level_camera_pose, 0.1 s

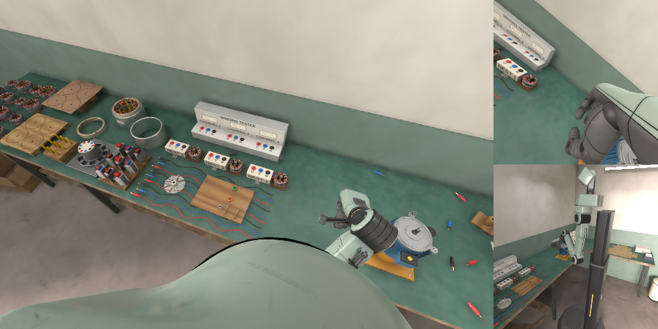R 305 696 292, 2 100 3, 35 -4 93, 9, tips 22 36 129, 23 76 131, 8 53 89, -14 48 80. Base. Head 19 54. Camera 923, 0 81 58, 100 0 0
R576674323502600503535496593009t500500500i500500500m500500500r500500500 B500500500 E500500

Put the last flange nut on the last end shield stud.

R562674327501600503535496594009r500500499 E499500
